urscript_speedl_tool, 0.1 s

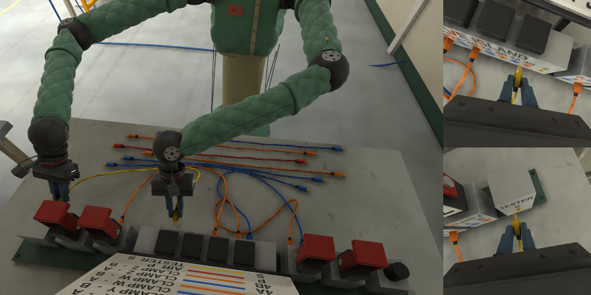R -477 670 299, -12 87 -49, -97 0 23, 17. L -128 670 255, 0 87 -50, -100 1 1, 17. Base. Camera 764, 1 81 59, 100 -1 0

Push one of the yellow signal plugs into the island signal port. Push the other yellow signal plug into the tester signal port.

speedl(in_tool([-0.005, 0.042, 0.056, 0.16, -0.01, -0.27]), a=5) # right
rq_move(255) # right
speedl(in_tool([-0.011, 0.158, 0.050, -0.18, -0.03, 0.26]), a=5) # left
rq_move(255) # left
set_base([0.000, 0.000, 0.00])
